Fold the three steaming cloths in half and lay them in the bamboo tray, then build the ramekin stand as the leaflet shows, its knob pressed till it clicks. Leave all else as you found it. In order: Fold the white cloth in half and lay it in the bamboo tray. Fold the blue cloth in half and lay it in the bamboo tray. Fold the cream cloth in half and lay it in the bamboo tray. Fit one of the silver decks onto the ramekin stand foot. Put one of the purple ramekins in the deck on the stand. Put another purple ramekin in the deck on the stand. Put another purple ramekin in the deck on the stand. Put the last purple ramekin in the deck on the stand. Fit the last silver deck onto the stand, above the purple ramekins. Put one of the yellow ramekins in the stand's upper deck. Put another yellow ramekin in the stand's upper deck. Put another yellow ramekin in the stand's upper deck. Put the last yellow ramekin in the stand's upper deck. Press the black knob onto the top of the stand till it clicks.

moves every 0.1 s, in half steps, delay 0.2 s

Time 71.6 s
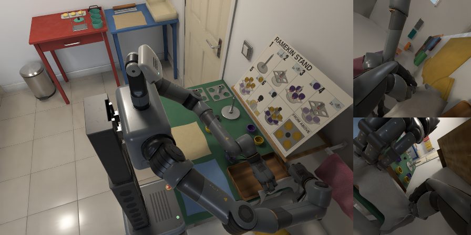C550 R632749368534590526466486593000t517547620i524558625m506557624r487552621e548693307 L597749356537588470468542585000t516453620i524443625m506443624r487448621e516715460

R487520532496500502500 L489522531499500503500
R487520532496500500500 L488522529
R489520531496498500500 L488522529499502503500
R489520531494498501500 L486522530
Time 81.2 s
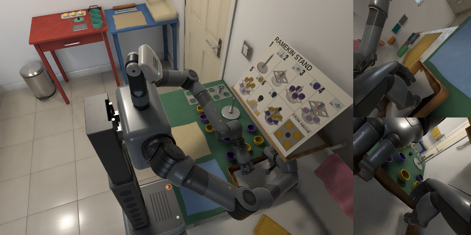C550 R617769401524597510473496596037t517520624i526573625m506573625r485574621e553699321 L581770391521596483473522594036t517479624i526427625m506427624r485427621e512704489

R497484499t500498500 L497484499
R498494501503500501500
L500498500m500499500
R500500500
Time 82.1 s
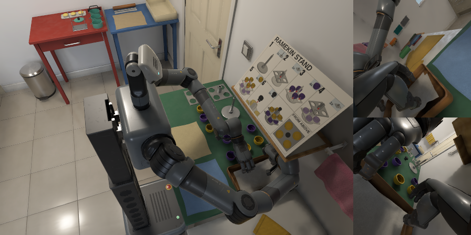C550 R617764401524596517472490595043t517517624i526577625m506577625r485577621e552699318 L581764391523596482473524593043t517483624i526423625m506423625r485423621e511703491

L507512462505496509500t500495500i500505500m500507500r501507500
L508516455506496511500i500505500m500505500r500504500
L510516454507496512500t500494500i499505500m500506500r501506500
L507520458507496512500i499505500m500505500
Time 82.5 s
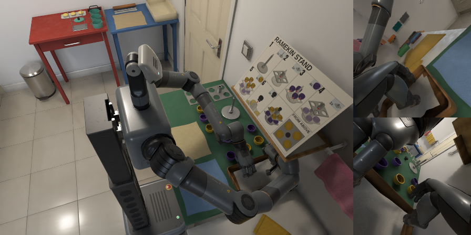C550 R617764401524596517472490595043t517517624i526577625m506577625r485577621e552699318 L581767384518597485469520593032t517477624i526429625m506429625r485429621e513705485

L505526466507496512500t500496500i499505500m500505500r500504500
L504534478507498512500t500496500i499506500m500505500r500505500
L502538487507500512500t500495500i499506500m500505500
L503530494505502509500t500495500m500505500r500505500
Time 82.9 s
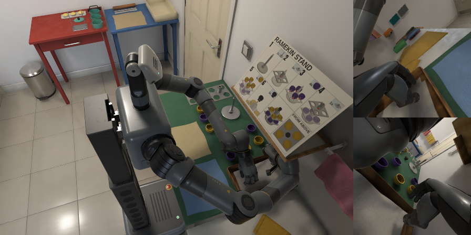C550 R617764401524596517472490595043t517517624i526577625m506577625r485577621e552699318 L583772376509599491465512593021t517472624i525435625m506435625r486434621e518706474

L503518496t500497499i500502499m500501499r500504500
L502508499501500502500t501489497i499507498m500503499
Lt500497499i500502499m500501500
Lt501492498i500505499m500503500
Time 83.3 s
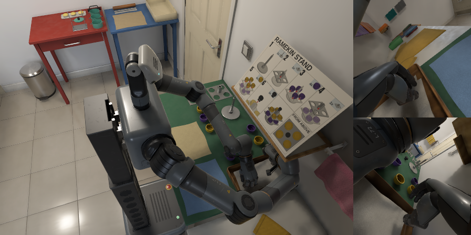C550 R617764401524596517472490595043t517517624i526577625m506577625r485577621e552699318 L583778375503600494466507594010t517467623i525441624m506439624r486440621e520706467

Lt501489496i500506498m500504499
L500500500
L500502500t499507503i500495502m500498501
L498504501
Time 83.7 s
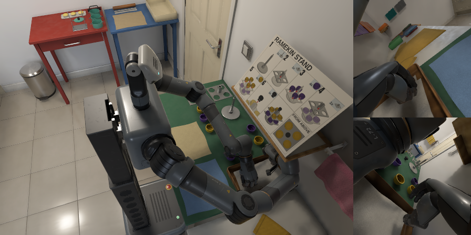C550 R617764401524596517472490595043t517517624i526577625m506577625r485577621e552699318 L583778375502600494465507594000t518457621i524446623m506443624r486441621e520706467

L498506501m500497501
L500506500i500498500
hold
hold
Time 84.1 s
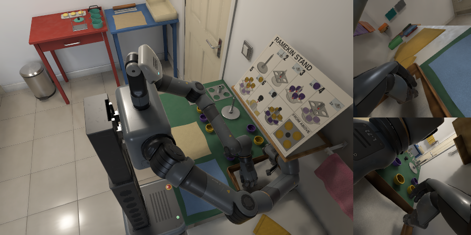C550 R617764401524596517472490595043t517517624i526577625m506577625r485577621e552699318 L583779375503600494465507594007t517465624i525441625m506441625r486441621e520707467

hold
L498502501
L500504500
L500504500
hold
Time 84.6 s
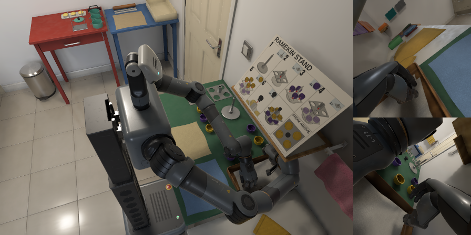C550 R617764401524596517472490595043t517517624i526577625m506577625r485577621e552699318 L583780375503600494465507594008t517465624i525441624m506441624r486441621e520707466

hold
L500502500t500501499
L500504500
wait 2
Lr500502500
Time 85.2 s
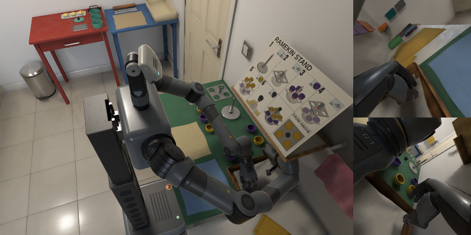C550 R617764401524596517472490595043t517517624i526577625m506577625r485577621e552699318 L583780375503600494465507594009t517466623i525441624m506441624r486441621e520707466

Lt501496499i500502499m500501499r500505500
Lt501492498i500504499m500502499
L500502500t501490497i500505498m500503499
L501502497t501491497i500505498
L504500495t501495499i500503499r500501500
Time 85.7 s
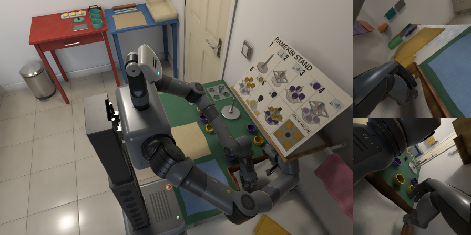C550 R617764401524596517472490595043t517517624i526577625m506577625r485577621e552699318 L583780375503600494465507594005t517463622i524442624m506442624r487444621e520707466

L507500492t500499500i500501500
L507500492t500501500
L507500492t500502501i500500501r500501500
L506500494t500503502i500499501m500499501
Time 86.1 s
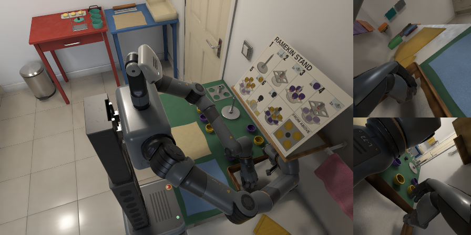C550 R617764401524596517472490595043t517517624i526577625m506577625r485577621e552699318 L584781374503600494465507594000t518457621i524445623m506444623r487446621e520707464

L503500496t500504502i500498501
Lr500501500
L500502500i500499500r500502500
hold
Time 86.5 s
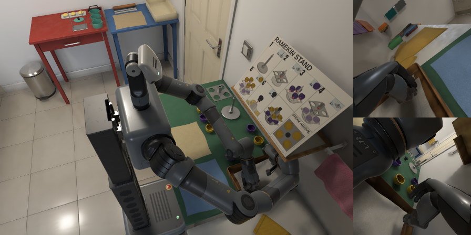C550 R617764401524596517472490595043t517517624i526577625m506577625r485577621e552699318 L585780372502600494465507594000t517460622i524445624m506443624r487447621e520707462

Lt499503501
Rt500499500r500501500 L500500500i500499501
R499500498 L500492500t500504501r500498500
R499500494t500498500i500502500m500502500r500502500 L500480500t500505501i500497501m500498501r499494500
R496500488r500501500 L498458501t500505500i500497500m500497500r499492500e508478519
R489500483r500501500 L491444500t500503500m500497500r499493500e510472527
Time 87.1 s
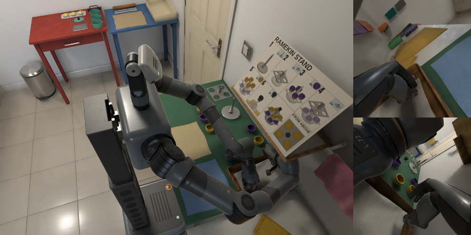C550 R616764401524596517472490595044t516517624i526577625m506577625r485577621e552699317 L585780372502600494465507594003t517462623i524443625m506443624r487448621e520707463

R470500477501498502500r500501500 L467454502t500506500i501494500m500494500r499492500
R450500474502498504500t500499500i500501500m500501500 L444470500t500503500i500497500m500497500r500496500
R438502472500498504500r500501500 L428484500t500507500i501493500m500493500r499493500
R430502471500496504500t500498500i500502500m500501500r500501500 L421490501500502500500t500502500i500498500m500498500r500498500
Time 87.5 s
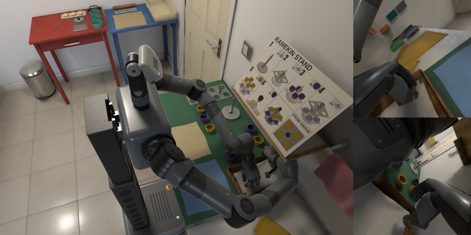C550 R613764398523596518471489595047t516515624i526578625m506579625r485579621e550698313 L582770372503600494465507594012t517467623i525439625m506439624r486439621e522703468

R429502472501496506500i500501500m500501500r500501500 L420492502t500507500i501493500m500493500r499493500
R430504471501496506500i500501500m500501500r500502500 L420494502499502503500t500503500i500498500m500498500r500498500
R431506473501496506500i500501500m500501500 L419496500499502503500t500507500i501493500m500493500r499493500
R430506474498498505500t500499500m500501500 L420496499501502502500t500502500i500498500m500498500r500498500
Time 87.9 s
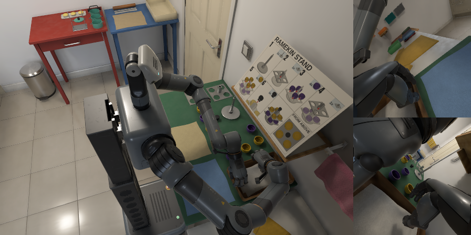C550 R599765392520596519470488595050t516514624i527580625m506580625r484580621e543695302 L566767373503600494466507594022t517473623i525434625m506434624r486434621e517705478

R429506477497498506500 L421498497503502501500t500507500i501493500m500493500r499493500
R428508479493498508500 L420502495503502501500t500510500i501490500m500490500r499490500
R426510485490498512500 L419508493503502501500
R425514487488500511500 L423512491504502503500
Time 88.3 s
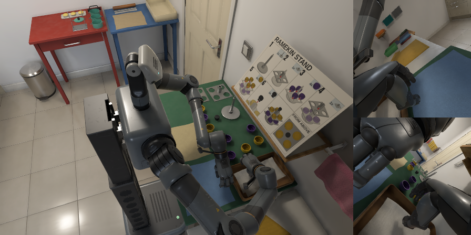C550 R583766386516597518469488594051t516513624i527581625m506581625r484581621e536691294 L549766373503600494467507594034t517478623i526428625m506428624r485428621e511710484

R426516489488500511500 L423514491505502502500
R426516489488500511500 L422514489505502502500
R425514490486500512500 L421516488504502503500e485522492
R426516489486500512500 L425518487504502503500e484522491
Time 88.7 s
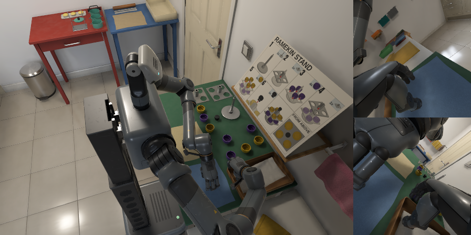C550 R567769383508599510469493595052t516513624i527581625m506581625r484581621e533687290 L531769371502600497468504595052t517487623i527419625m506419624r484419621e506716485

R442532490489500508500 L441530491
R460544494 L458544493
R478540496496500502500 L478542496498500501500
R489528497 L489528497
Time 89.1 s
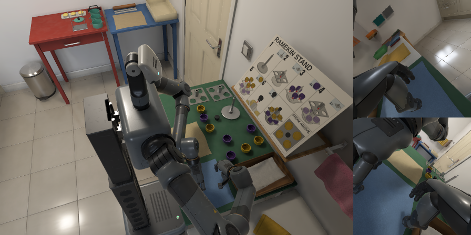C550 R552773380501600501470500595052t516513624i527581625m506581625r484581621e532684289 L516773369501600499469501595052t517487623i527419625m506419624r484419621e502722483

R496514500 L496514500
L498504501
R500500500
hold
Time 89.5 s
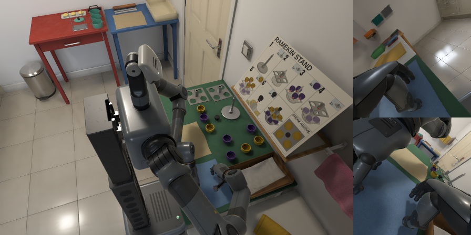C550 R548780380500600499470501595052t516513624i527581625m506581625r484581621e532687289 L513780368500600498469502595052t517487623i527419625m506419624r484419621e498726482

hold
R500502500 L502502499
R502506499 L501504497
R501512497 L501508497
R501514497 L501510497
R501512497 L500508496
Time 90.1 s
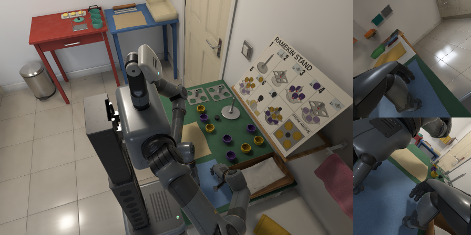C550 R549780380500600499470501595052t516513624i527581625m506581625r484581621e532688290 L513780368500600498469502595052t517487623i527419625m506419624r484419621e498726482

R499508498
L500504500
Rt501500500
hold
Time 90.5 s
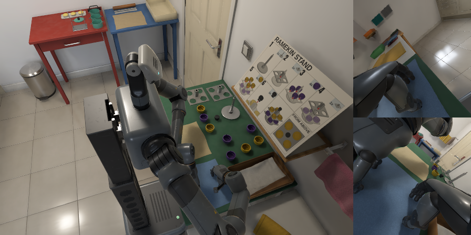C550 R549783379500600499470501595052t516513624i527581625m506581624r484581621e532689290 L513782368500600498469502595052t517488623i527419625m506420624r484419621e498726481

hold
R500504500 Lm500499501
Rm500501500 L500506500
Lt501498501
Ri500501500 Lm500498501
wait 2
Ri500502501 Lm500497500
Rt501503500i500498500m500498500r500497500 Lt501497500i500503500m500501500r500503500
Rt501509500i500495500r501494500 Lt501494499m500502500r501507500
Rt501519498i499490499m500495500 Lt501483497i499509499m500505499
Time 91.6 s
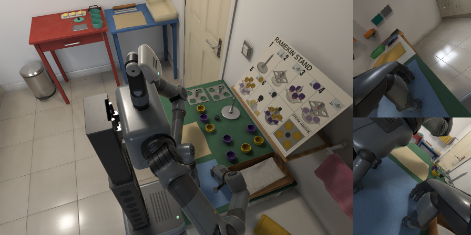C550 R549783379500600499470501595052t516512623i527580625m506581624r484581621e532689290 L513781368501600499469502595052t516488624i527419625m506420625r484419621e498726481

R501506497500500500500t502526495i499486498m500493499r500496500 L500506500500500500500t502472494i499514498m500509498
Rt502520496r500496500 Lt502474495i499514498m500510499r500504500
R501504497t501508498i499491499m500494499r501493500 Lt501489498i499509498r501506500
R501504497500500500500t499497502i500495500m500496500r501493500 Lt500501501i500505499m500505500r501508500
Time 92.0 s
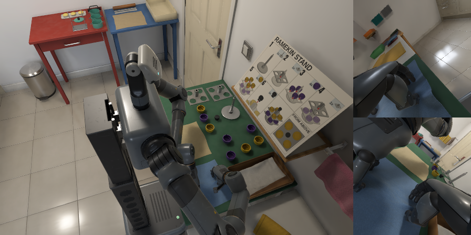C550 R548783380500600500470500595026t518532621i526573624m506575624r485575621e532690290 L513782367501600498469502595025t517469621i526428624m506426623r485426621e498726481

Rt499494502r501494500 Lt499506503i500502501r501508500
Rt499494502i500499500m500499501 Lt499507502i500500501m500504500
Rt499494501i500501500m500501500r500501500 Lt499507502i500497501m500500501r500499500
Rt499491502i500504501m500504501r499506500 Lt500511502i501493501m500495501r499493500
